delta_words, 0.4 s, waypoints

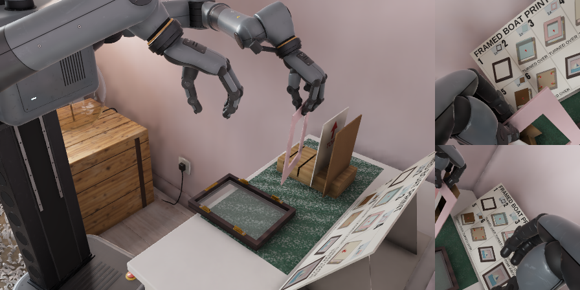R -4 299 618, 12 99 0, 99 -12 -11, 40, tips 17 19 124, 26 75 125, 6 75 125, -15 76 121. L 218 399 813, 3 100 -2, -81 4 58, 0, tips 17 -38 123, 24 -53 124, 6 -51 124, -13 -42 58. Base. Camera 666, 1 53 85, 100 -2 0

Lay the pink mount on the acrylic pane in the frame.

R up 1 cw 1 open 1t500500500i500500500m500501500r500500500 L left 60 down 10 near 80 tipnear 1 ccw 5 tipright 2t505466482i499518490m500519488r500499498 B500500500
